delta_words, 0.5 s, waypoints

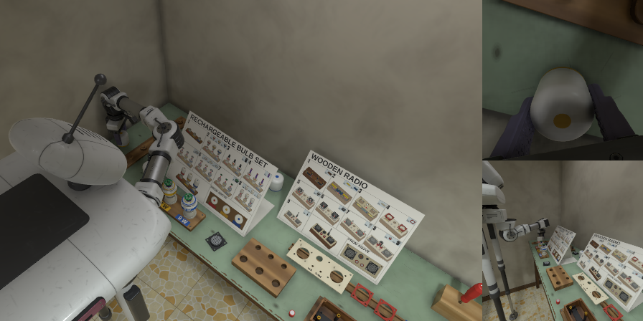R -440 1166 1152, 1 100 0, -14 0 -99, 53. Base. Camera 1199, 5 74 67, 100 -7 0

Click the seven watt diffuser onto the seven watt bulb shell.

R up 70 near 10 ccw 5 close 10 B500501500
